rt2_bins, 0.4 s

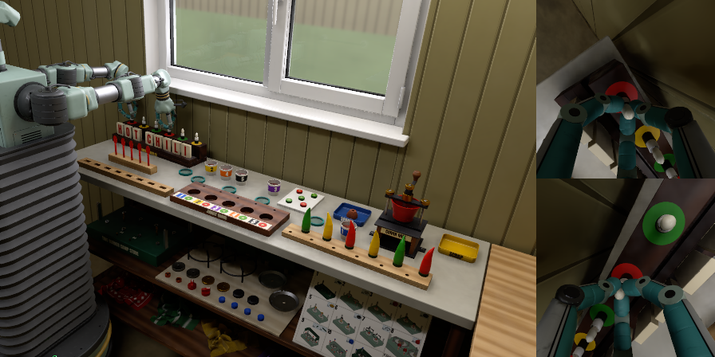R 711 -98 124, 22 0 -98, -97 7 -22, 6, tips 0 -14 147, 7 0 143, -11 1 143. L 727 151 119, 23 -4 -97, 97 -5 24, 5, tips 0 12 146, 15 -2 145, -5 0 143. Base. Camera -823 -1419 809, 81 41 -42, 48 -87 7

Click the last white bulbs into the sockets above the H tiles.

0 133 128 121 128 128 128 248 128 108 144 149 137 151 106 137 151 131 129 131 130 126 126 247 128 148 144 151 118 151 109 118 150 128 128 128
